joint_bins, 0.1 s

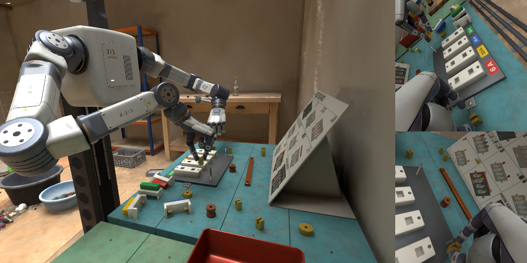R joints 36 40 -50 118 42 -71 20, 490 -98 892, 0 0 -100, 79 62 0, 3, tips 15 33 124, 16 57 126, 7 45 63, -10 41 57, -22 41 51. L joints 44 61 -64 111 90 -55 -46, 434 191 859, 1 0 -100, -13 99 0, 12, tips 15 -27 125, 15 -66 125, 6 -43 74, -10 -40 66, -21 -39 60. Torso joints 724. Base. Camera 734 -684 1138, -38 89 -25, 92 38 -5

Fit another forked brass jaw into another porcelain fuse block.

132 132 124 127 153 133 93 1 128 128 128 128 128 128 128 128 128 128 128 128 128 128 128 128 128 128 128 128 128 128 34 128 128 128 128 128 128 128 128 128 128 128 128 128 128 128 128 128 128 128
